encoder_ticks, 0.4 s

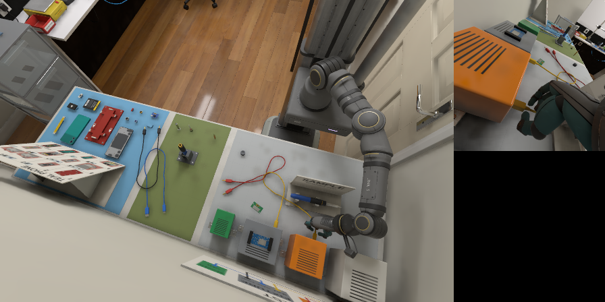R joints -41 80 -67 43 36 80 119, 624 108 36, 31 10 -95, -26 -95 -18, 7, tips 15 25 90, 15 54 91, 6 36 62. Torso joints 501. Base. Camera 729 -140 900, -34 -18 -92, -31 95 -7
1576,2957,1281,2532,2462,2958,3403,7,15,25,90,15,54,91,6,36,62,501,0,0,2048

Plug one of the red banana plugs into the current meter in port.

1493,2854,1251,2670,2427,2965,3346,7,15,26,90,15,53,91,6,36,63,501,0,0,2048
